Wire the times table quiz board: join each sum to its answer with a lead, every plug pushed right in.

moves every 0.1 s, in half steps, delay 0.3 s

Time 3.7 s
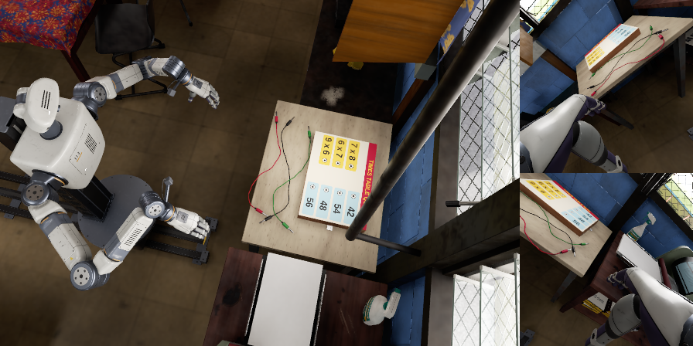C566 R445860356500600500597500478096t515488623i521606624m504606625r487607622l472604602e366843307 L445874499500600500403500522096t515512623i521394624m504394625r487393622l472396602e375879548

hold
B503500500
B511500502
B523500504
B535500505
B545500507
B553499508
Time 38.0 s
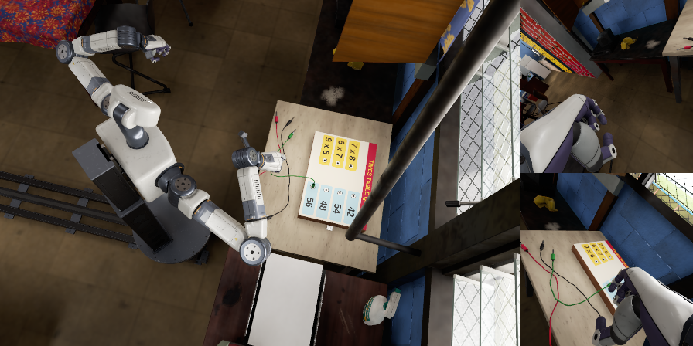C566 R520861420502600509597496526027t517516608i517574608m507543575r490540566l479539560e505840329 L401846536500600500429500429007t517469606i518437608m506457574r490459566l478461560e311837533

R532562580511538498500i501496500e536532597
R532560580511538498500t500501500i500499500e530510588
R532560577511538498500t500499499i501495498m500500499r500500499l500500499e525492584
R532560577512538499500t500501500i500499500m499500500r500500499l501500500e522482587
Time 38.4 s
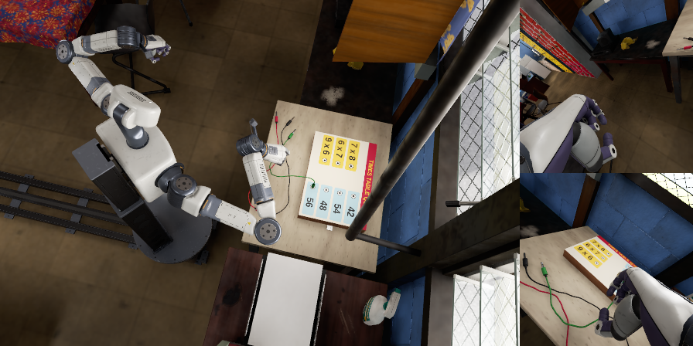C566 R526874436506599515600494499011t517529606i517566608m507543575r490540566l479539560e515850348 L401846536500600500429500429007t517469606i518437608m506457574r490459566l478461560e311837533

R531560575512538499500t500503499i500495499m500500499l500500499e517480590
R532560577511538498500t501510496i502491496m500500497r500500497l500500498e513478595
R531560578511538498500t500501500i500499500m500501500r500500501l500500501e508474598
R529560572511536498500i499504502l500500501e501486595
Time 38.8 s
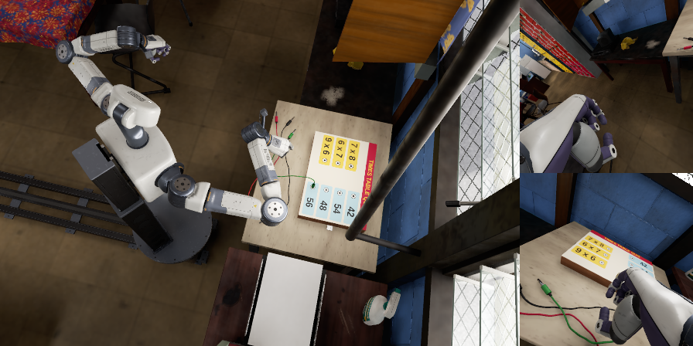C566 R533886452511597520596495473008t517530606i518562607m506543574r490540565l479539559e521850366 L401847536500600500429500429007t517469606i518437608m506457574r490459566l478461560e311837533

R526558567511534498500m500500502r500500502
R520558559509530499500t500498501
R514558550507524500500
R512556543507520500500
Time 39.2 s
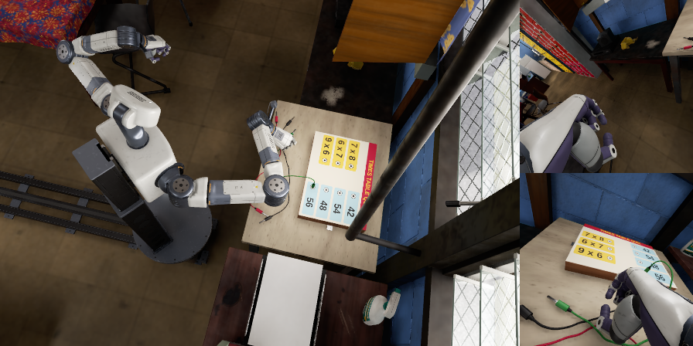C566 R539898467518596523586496449005t518532605i518561607m506544574r490540566l478539559e522846385 L401847536500600500429500429007t517469606i518437608m506457574r490459566l478461560e311837533

R509550535506518498500
R506540527504514499500
R502532521503510501500
R502520513503506501500
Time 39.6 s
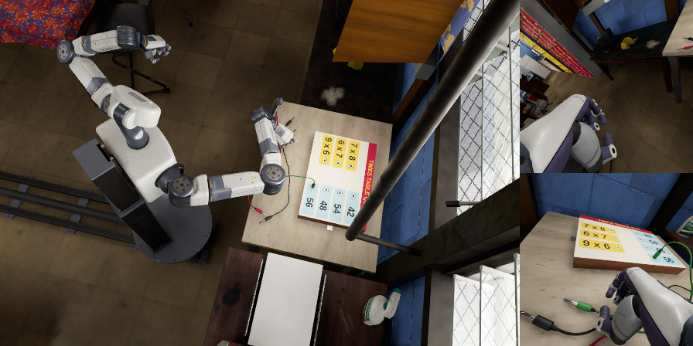C566 R542910477522595524576499435006t518531606i518563608m506543574r490540566l478539560e520852399 L401846536500600500429500429007t517469606i518437608m506457574r490459566l478461560e311838533

hold
R500502500
hold
hold
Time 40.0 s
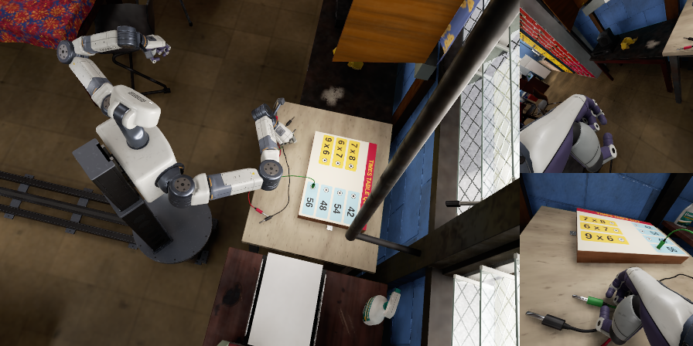C566 R543915481523594525572500430006t518531606i518563608m506543574r490540566l478539560e517856405 L401846536500600500429500429007t517469606i518437608m506457574r490459566l478461560e311838533

R502504499
R502508496
R503514493500502500500
R503518493
R502520496
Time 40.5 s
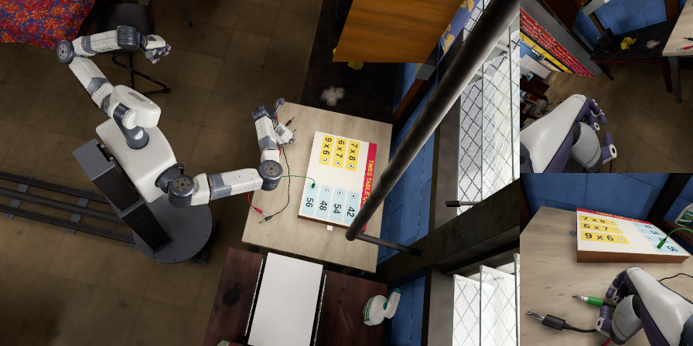C566 R543916480524594525572500430006t518531606i518563608m506543574r490540566l478539560e517856405 L401846536500600500429500429007t517469606i518437608m506457574r490459566l478461560e311838533

R500518500
R500514500
R500510500
R500506500
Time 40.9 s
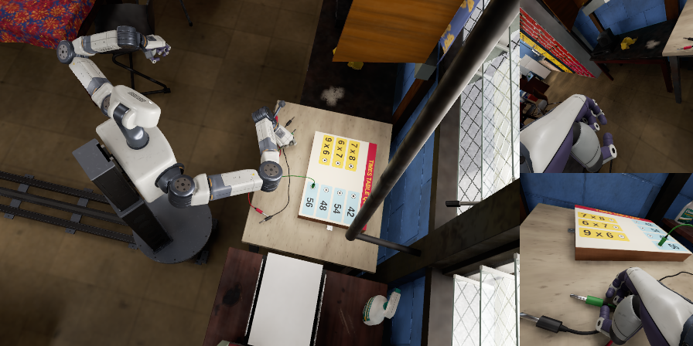C566 R544919479524594525571500430006t518531606i518563608m506543574r490540566l478539560e517858405 L401846536500600500429500429007t517469606i518437608m506457574r490459566l478461560e311838533

hold
Ri500501500
hold
Rt500499501
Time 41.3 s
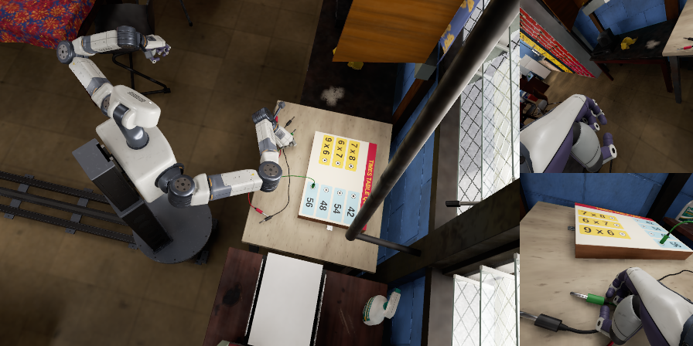C566 R544921479524594525571500430006t518531606i518562608m506543574r490540566l478539560e517859405 L401846536500600500429500429007t517469606i518437608m506457574r490459566l478461560e311838533

Rt500504501i501496501
Ri500496501
Ri500495500
Rt499503500i500495500
Ri500495500
Rt500497500i501495500
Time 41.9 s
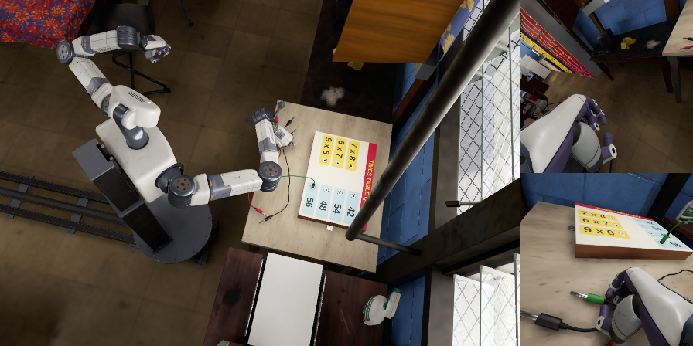C566 R544920479524594525571500430003t518534607i519560608m506543574r490540566l478539560e517859405 L401846536500600500429500429007t517469606i518437608m506457574r490459566l478461560e311838533

Rt500498500i500499500
Rt500502498i501497498m500500499r500500499l501500499
Rt500507497i501495497m500500497r500500497l501500497
R500504500t500508496i501493496
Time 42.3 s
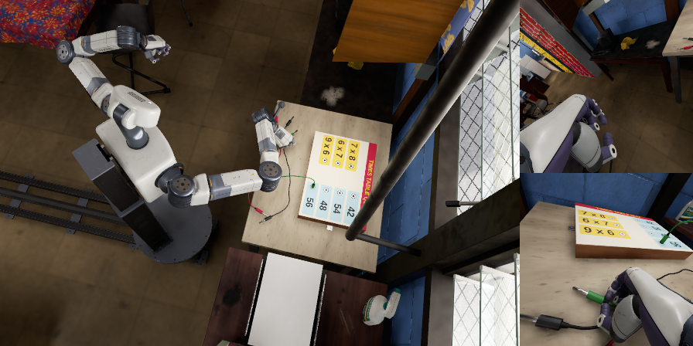C566 R544920479524594525571500430000t518535606i519555608m506543574r490540566l478539560e517859405 L401846536500600500429500429007t517469606i518437608m506457574r490459566l478461560e311838533

R500502500t500507497m500500497r500500497l501500497
R502498499t500507497m500500497r500500497l501501497
R500490500m500500497
R500480500t500506498i501495498m500500497r500500497l500500498
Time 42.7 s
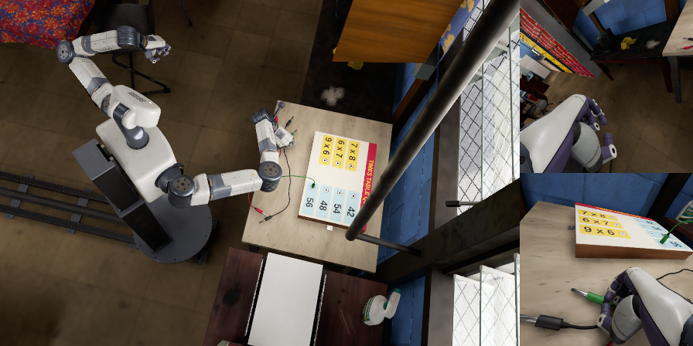C566 R544921479524594525571500430000t518536605i519553607m506543572r490540564l479539557e517859405 L401846536500600500429500429007t517469606i518437608m506457574r490459566l478461560e311838533

R500470500t500503499i500497499m500500497r500500497l500500498
R500464500m500500497
R500464500r500501499l500501499
R500470500m500501499
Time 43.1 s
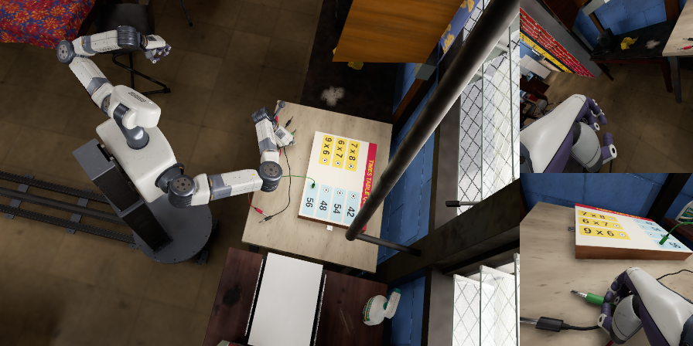C566 R544919479524594525571500430000t517537605i519553607m507543568r490540560l479540554e517858405 L401846536500600500429500429007t517469606i518437608m506457574r490459566l478461560e311838533

R500478500r499502500l500501500e503480501
hold
R500498500
hold
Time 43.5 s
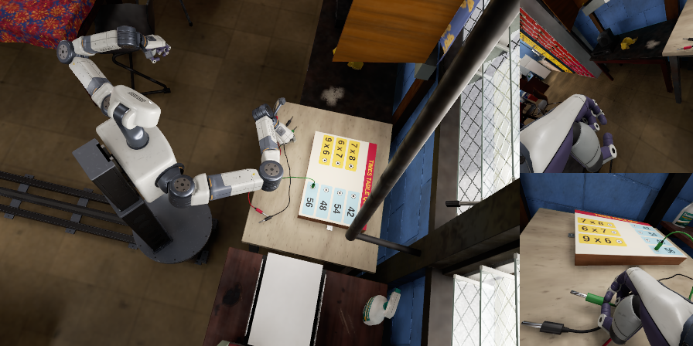C566 R544913479524594525571500430000t517536606i519553607m507544565r490540558l479540553e518855404 L401846536500600500429500429007t517469606i518437608m506457574r490459566l478461560e311838533

hold
hold
hold
R502484499494496499500
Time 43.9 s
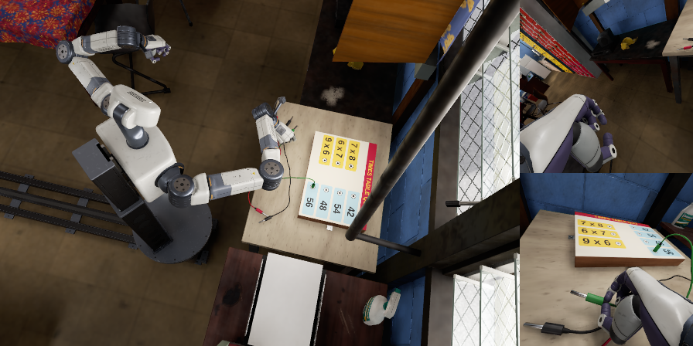C566 R544911479524594525571500430000t517536606i519553607m507544565r490542558l478541553e518853404 L401846536500600500429500429007t517469606i518437608m506457574r490459566l478461560e311837533

R504464499488492501500
R511444498481488501500
R517434496475484502500e503444508
R525432491471480503500e503430508
R536432486468478502500e501432504
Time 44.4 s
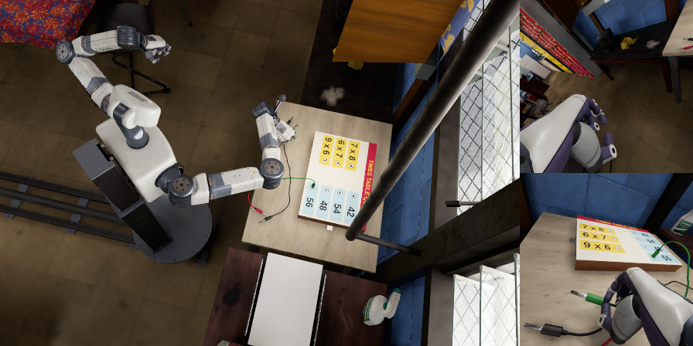C566 R544908479523595522573498432000t517536606i519553607m507544565r490542558l478541553e518851405 L401846536500600500429500429007t517469606i518437608m506457574r490459566l478461560e311837533

R543442478465476502500
R551448476465476502500
R554454473466476503500
R556454472468478502500
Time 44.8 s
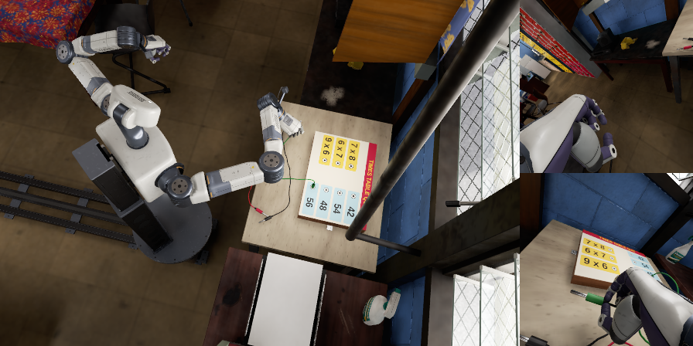C566 R550894476520598504582485445000t517536606i519553607m507544565r490542558l478541553e519839406 L401847536500600500429500429007t517469606i518437608m506457574r490459566l478461560e311837533

R554456473468476502500t501505498i501496498m500500499r500501499l500500499
R554458473467476501500t501504499
R558466471467476501500t501505498
R563472468467478501500i501495498m500500499r500500499l500501499
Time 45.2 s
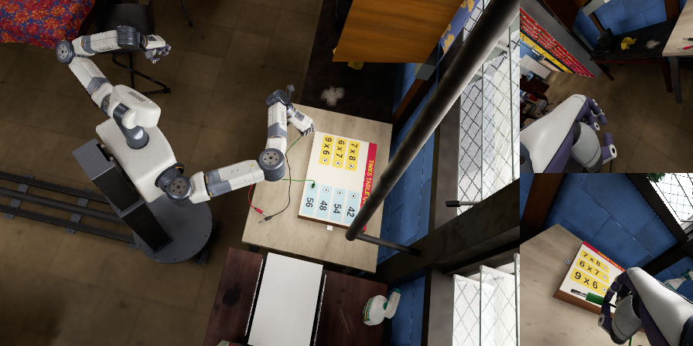C566 R561884470519597484590476464000t517536606i519553607m507544565r490542558l478541553e519831405 L401846536500600500429500429007t517469606i518437608m506457574r490459566l478461560e311837533

R566484466468478502500t501506497i501494497r500500498
R569492463468476502500t501507496i501493496m500501499
R571500462468476502500t501508496i501493496r500501499
R571502462465476502500
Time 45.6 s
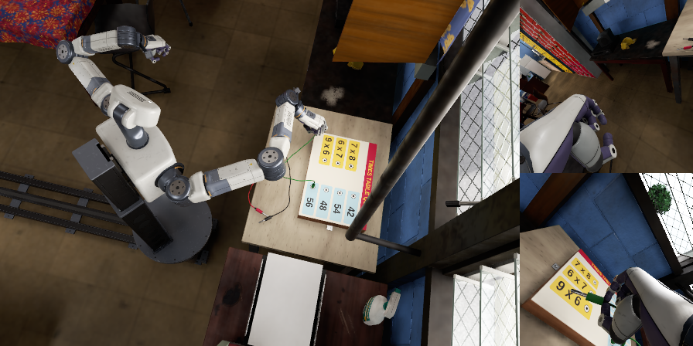C566 R573877463522591465595471485000t518536606i519553608m507544564r490542557l478541551e518826404 L401846536500600500429500429007t517469606i518437608m506457574r490459566l478461560e311837533

R569502463467476501500
R571504462467476501500
R572502459468476502500
R572504459468476502500
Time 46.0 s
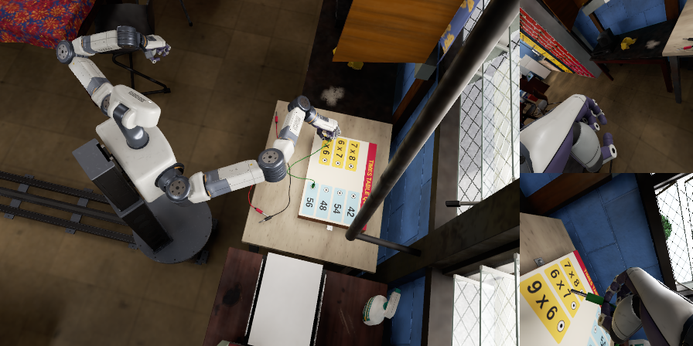C566 R587877455527582449596473507000t518537606i519553608m507545563r490543556l478542551e519826402 L401846536500600500429500429007t517469606i518437608m506457574r490459566l478461560e311837533

R570504461468476502500
R568508462467476501500e504522492
R560512467467476501500e506528494
R550522471468476502500e503524493
